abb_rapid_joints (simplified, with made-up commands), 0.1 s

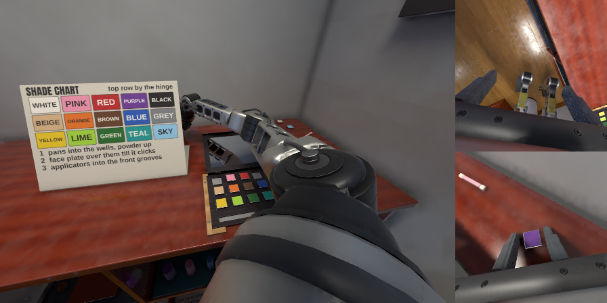R joints 65 59 -53 58 -106 55 -4, 629 -520 20, 66 -3 -75, -4 -100 0, 42. L joints 138 28 -115 81 -49 97 -133, 442 147 253, 0 0 -100, 0 -100 0, 110. Torso joints 220. Base. Head -60 34. Camera 84 -77 351, 41 -72 -57, -87 -50 0
T_ROB_R: MoveAbsJ [65.1,58.6,-52.9,58.1,-106.3,54.9,-4.2], v10, fine, tool0;
T_ROB_R: g_MoveTo 41.8;
T_ROB_L: MoveAbsJ [138.5,27.5,-115.3,81.4,-48.9,97.4,-133.1], v10, fine, tool0;
T_ROB_L: g_MoveTo 110.0;
Set_torso [219.9];
Set_base [0.0,0.0,0.0];
Set_head [-60.3,34.4];

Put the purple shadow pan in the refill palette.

T_ROB_R: g_MoveTo 1.8;
Set_head [-60.1,34.4];
